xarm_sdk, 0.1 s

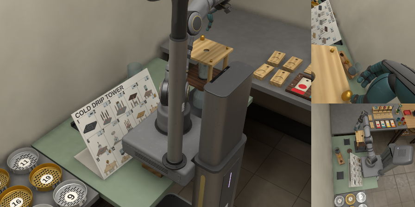R 192 -398 390, 0 1 -100, 87 49 0, 24, tips 12 21 104, 20 58 105, 6 58 105. Base. Camera -612 958 1237, 48 -61 -63, -79 -62 -1
arm.set_servo_cartesian([191.8, -398.2, 389.7, 179.9, -0.3, 119.2])
arm.set_gripper_position(254)
arm.move_thumb(12.3, 21.0, 104.2)
arm.move_index(19.9, 57.7, 105.2)
arm.move_middle(5.5, 57.8, 105.2)
base.move(0.0, 0.0, 0.0)

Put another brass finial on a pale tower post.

arm.set_servo_cartesian([192.5, -397.6, 389.4, 179.9, -0.4, 119.2])
arm.set_gripper_position(257)
arm.move_thumb(12.5, 21.5, 104.2)
arm.move_index(19.9, 57.8, 105.2)
base.move(-1.4, -1.1, 0.0)
